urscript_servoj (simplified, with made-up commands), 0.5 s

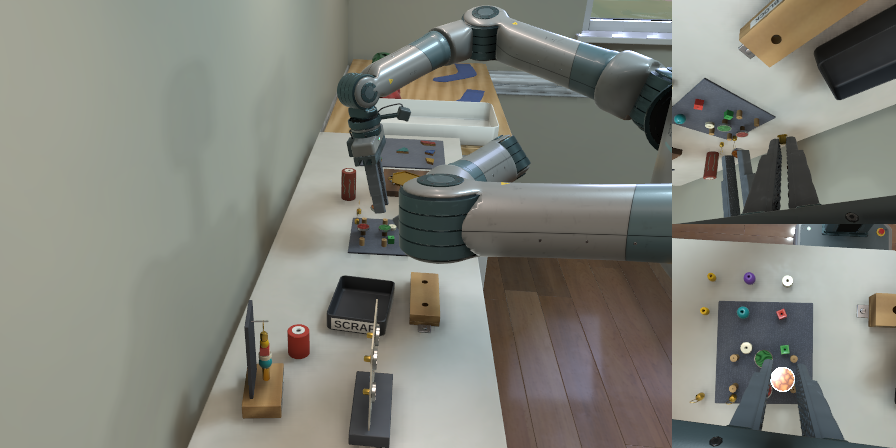R joints 104 46 -116 92 -72 83 -133, 595 -332 102, -22 2 -98, 11 99 -1, 28. L joints 87 3 -98 119 35 -83 92, 546 -186 140, 63 -38 -67, 52 86 0, 8. Torso joints 705. Base. Camera 557 960 722, 9 -88 -46, -99 -11 1
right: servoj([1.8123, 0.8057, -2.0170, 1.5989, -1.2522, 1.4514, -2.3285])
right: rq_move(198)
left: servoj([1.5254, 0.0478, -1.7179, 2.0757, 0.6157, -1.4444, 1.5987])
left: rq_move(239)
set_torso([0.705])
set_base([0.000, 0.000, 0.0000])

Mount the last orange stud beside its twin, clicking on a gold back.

right: servoj([1.8711, 0.7378, -2.0157, 2.1168, -1.6959, 1.2046, -1.8011])
right: rq_move(254)
left: servoj([1.6913, 0.3301, -1.5863, 2.0728, 1.2301, -1.3864, 1.2717])
left: rq_move(255)
set_torso([0.700])
set_base([0.000, 0.000, 0.0003])
